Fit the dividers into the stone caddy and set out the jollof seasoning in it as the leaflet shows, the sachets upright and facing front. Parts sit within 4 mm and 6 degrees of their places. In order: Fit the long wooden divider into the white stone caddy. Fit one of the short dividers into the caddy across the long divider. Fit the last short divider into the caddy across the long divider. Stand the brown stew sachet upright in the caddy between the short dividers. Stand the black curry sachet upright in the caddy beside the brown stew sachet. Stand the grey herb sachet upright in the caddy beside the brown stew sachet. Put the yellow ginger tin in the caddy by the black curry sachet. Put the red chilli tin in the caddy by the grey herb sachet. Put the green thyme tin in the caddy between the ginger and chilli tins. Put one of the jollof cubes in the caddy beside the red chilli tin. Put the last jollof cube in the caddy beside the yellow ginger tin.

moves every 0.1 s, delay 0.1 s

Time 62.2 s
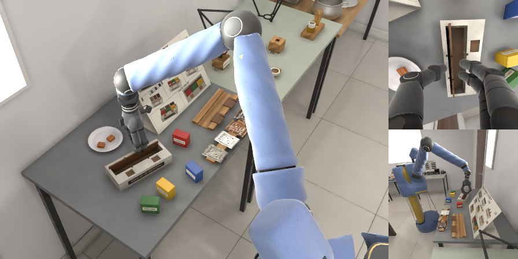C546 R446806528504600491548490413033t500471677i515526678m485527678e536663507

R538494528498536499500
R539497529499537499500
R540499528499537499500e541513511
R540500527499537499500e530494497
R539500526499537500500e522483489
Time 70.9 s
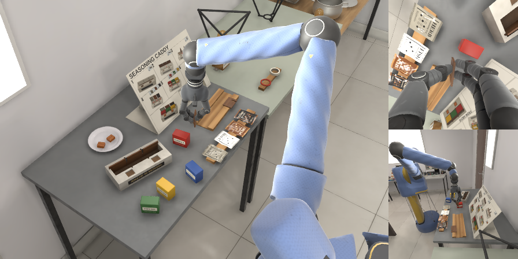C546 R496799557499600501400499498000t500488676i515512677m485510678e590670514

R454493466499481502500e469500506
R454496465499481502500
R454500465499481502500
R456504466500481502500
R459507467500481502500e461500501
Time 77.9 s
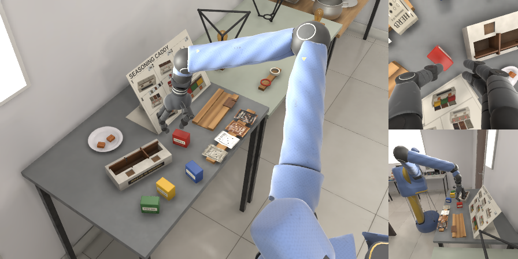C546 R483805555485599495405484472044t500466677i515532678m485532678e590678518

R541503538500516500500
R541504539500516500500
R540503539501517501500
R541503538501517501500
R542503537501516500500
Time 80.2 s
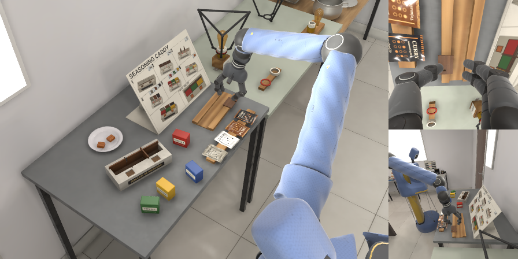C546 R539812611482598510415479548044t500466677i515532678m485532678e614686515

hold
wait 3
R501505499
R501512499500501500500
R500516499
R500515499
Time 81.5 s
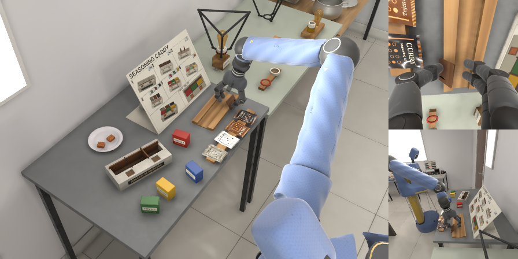C546 R540822610482598510415479549044t500466677i515532679m485532678e615691517

R505509497t500506498i500495498m500496499
R503505497501500502500t500505499i500496499
R502500497503500504500t500504499i500497499m500497499
R503498497503500505500t500503500i500498500m500498500
R503498497503500505500t500503500i500497500m500497500
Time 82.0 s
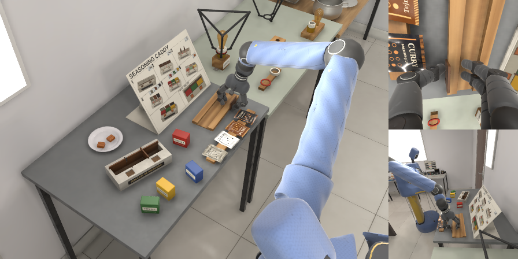C546 R542825610479597513416475549033t500472675i515527677m485528677e618692516

R503497497t500504500i500497500m500497500
R503496497t500504499i500496499m500496499
R503495498501500501500t500505499i500495499m500495499
R502496498i500496500
R502497498t500505499i500495500m500495500
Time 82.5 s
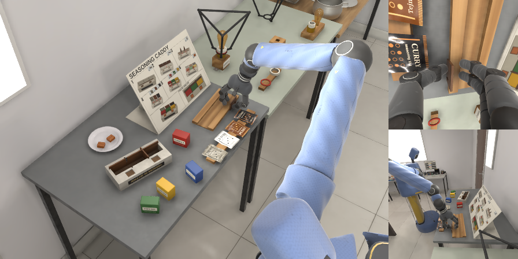C546 R543824609475596515417470548021t500478674i515521676m485523676e624691513

R502497498499500499500t500500502i500499502m500499502
R503494498497500495500t500500503i500498502m500499502
R502492498494500490500t500500502m500498501
R500492499492500486500t500500501i500499500m500499500e461508520
R498493499491500485500t500506498i500494498m500494499e460521525
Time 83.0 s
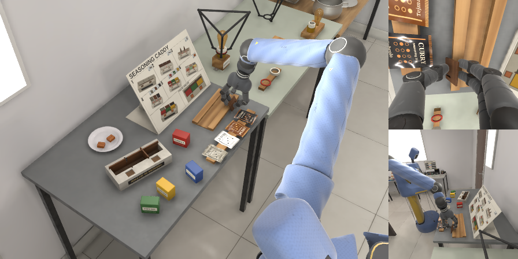C546 R544822608485598509415482549018t500479677i515519678m485520678e618689515

R499494499493500488500t500502499i500498499m500499499e466520521
R500495499496500492500t500505498i500496499m500496499
R500496498498500496500t500499501i500502501m500500501
hold
hold
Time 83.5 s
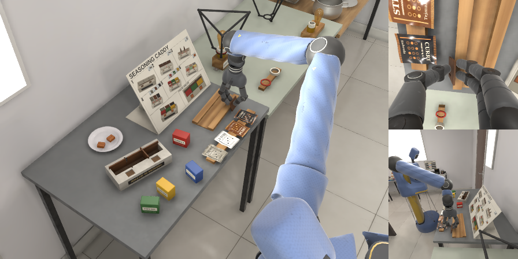C546 R544820608500600500413500550011t500483676i515516678m485517678e606694521

Rt500503500i500496500m500496500
Rt500504500i500495500m500494500
Rt500505500i500495500
Rt500504500i500495500m500494500
Rt500504500i500495500m500494500
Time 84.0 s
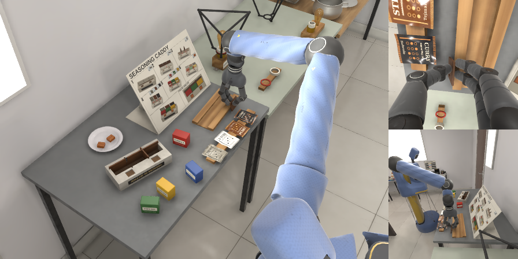C546 R544820608500600500413500550004t500486677i515512678m485512679e605694522

Rt500501500i500499500m500499500
R501498499t500505498i500497498m500497498
Rt500509496i500494497m500494496
Rt500512494i500491496m500491495
Rt500511495i500492497
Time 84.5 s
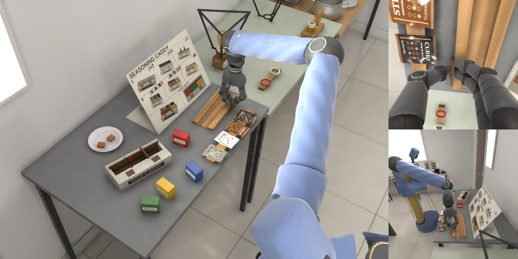C546 R544820608500600500413500550000t500487676i515510678m485510678e605694522

Rt500511495m500492497
hold
hold
R500485498i500492497
R498472496
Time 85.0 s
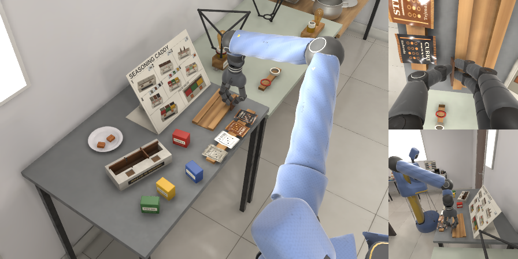C546 R544819608500600500413500550000t500488676i515510678m485510678e605694522

R489467488500497500500
R479469479500494500500
R469477470500492500500
R462485465500490500500
R459491463500488501500
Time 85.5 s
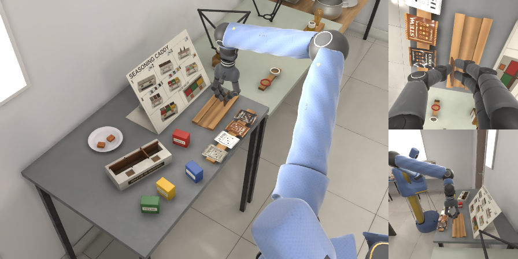C546 R533805598500600501409500541000t500488676i515510678m485510678e605686518

R459494462499487501500
R459494462499487501500e487500504
R458494461499486501500
R459493461499485501500
R459493462500485501500
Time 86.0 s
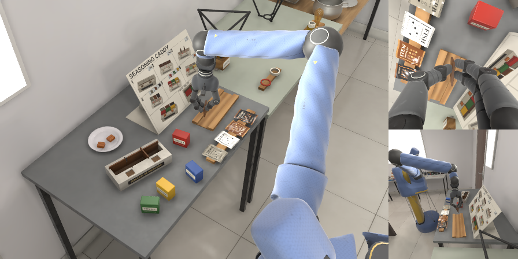C546 R509802577499600501401499516000t500488676i515510678m485510678e600683518

R459492462500484502500
R460492462499484502500
R460491462499484501500e476501506
R459492461499484501500e473499505
R459493461499484501500e473499504
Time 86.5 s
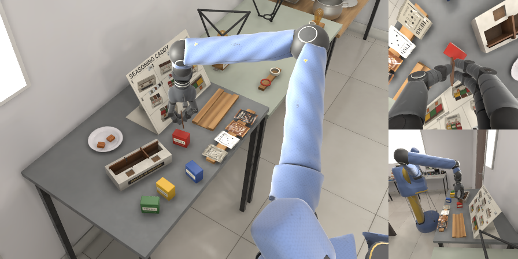C546 R484798553498600500402498482000t500488676i515510678m485510678e587682521

R460494462499484502500e471499503
R460495462499485502500
R459497462499486501500
R459500463499486501500
R459504463499487502500
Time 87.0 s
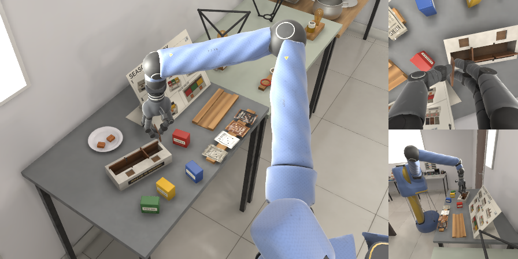C546 R461797532497600499411497455000t500488676i515510678m485510678e568678520

R460506464499489502500e460494496
R462508467499490501500
R467508472499492501500
R474507477499495502500
R482503484499497502500
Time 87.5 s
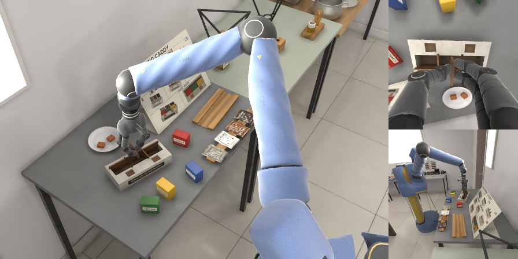C546 R442802516497600497420496441000t500488676i515510678m485510678e549674517

R490501490500498502500
R496500495
hold
hold
hold
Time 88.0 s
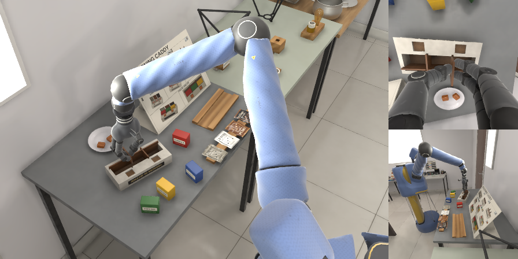C546 R438804513496600497421495439000t500488676i515510678m485510678e544674516

hold
hold
R501497500
hold
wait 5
R502501498497500502500
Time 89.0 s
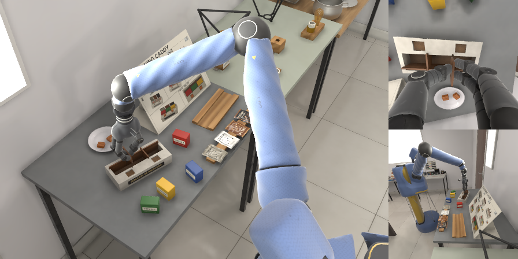C546 R438803513496600497421495439000t500488676i515510678m485510678e544674516

R502503498495500505500
R502506499494500503500
R500507500495500499500
R498507499497500497500
R499506499498500498500
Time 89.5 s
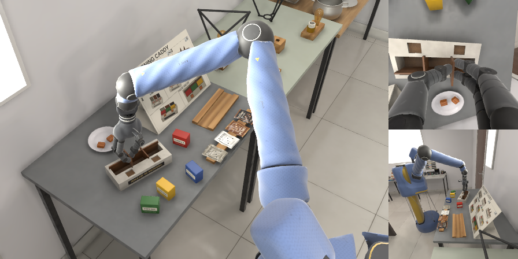C546 R438807513493599489421488439000t500488676i515510678m485510678e548679520

R500503500
R501500500
R502501498503500502500
R503503496505500504500
R503501496504500503500
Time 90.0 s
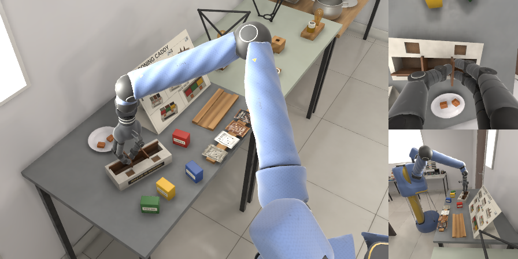C546 R438810513492599491421488439000t500488676i515510678m485510678e548681520

R502499498
hold
Rt500511495m500493498
hold
hold
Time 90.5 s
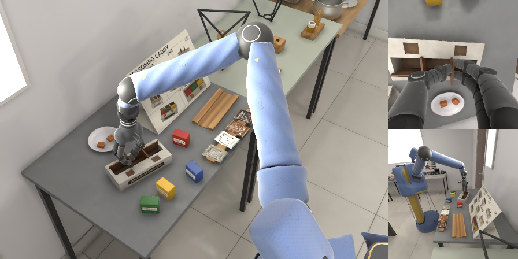C546 R438810513491599492422488439000t500488676i515510678m485510678e548681520

hold
hold
R501502499500500501500
R501507499
R501508499
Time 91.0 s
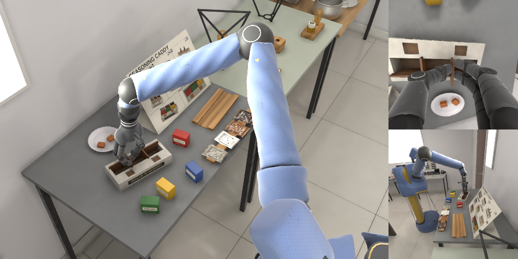C546 R438811513490599492422488439000t500488676i515510678m485510678e549681521

R501507499
R501506499501501501500
R501504499
R501501498500500500500
hold
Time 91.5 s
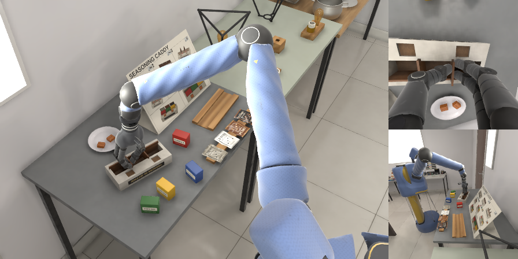C546 R438815513490599493421487440000t500488676i515510678m485510678e548684522

R501499499
hold
Rt500509497i500494498m500494498
Rt500503499i500498499m500498499
Rt500499500i500501500m500501500
Rt500498500i500502500m500502500
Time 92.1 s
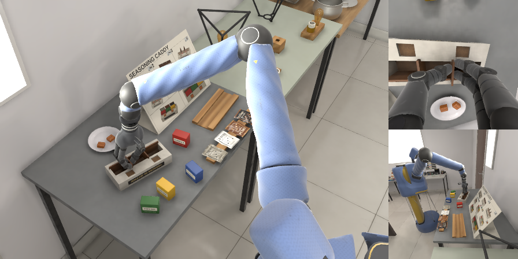C546 R438815513490599492421487439001t500487676i515510678m485510678e548684522

Rt500497499i500504500m500503500
Rt500496499i500505500m500504499
Rt500496500i500506501m500505500
Ri500506501
Ri500506501
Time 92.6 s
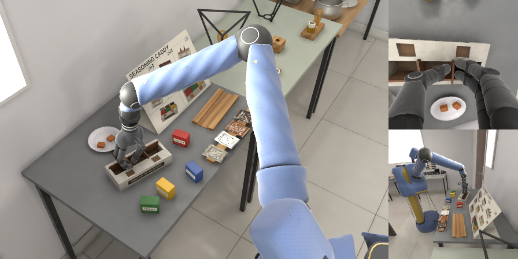C546 R438816513490599493421487439010t500482676i515515677m485515678e548684522

hold
hold
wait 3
Ri500500501
Ri500499500
R501491499t500491500i500509500m500510500
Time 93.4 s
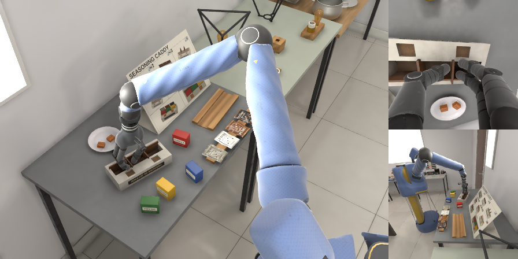C546 R438815513490599493421487439014t500481676i515520678m485517678e548684522

R502479500t500482500i500518499m500518500
R511471503501504499500t500476500i500523500m500525500
R525471509502509497500t500475500i500524500m500524500
R537478517502513496500m500518500
R547488523502515496500
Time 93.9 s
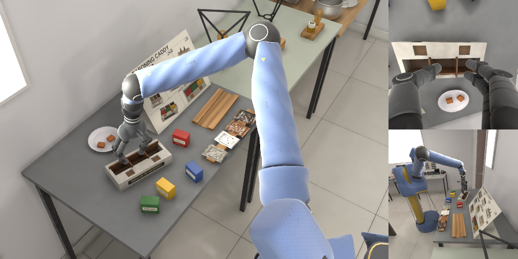C546 R444805515491599495417490445061t500457677i515542678m485541678e556680521

R552496525502516495500
R553500524502517494500e531504501
R553501524502517493500e523485491
R554500525502517493500e522481489
R554500525502517493500e524491493
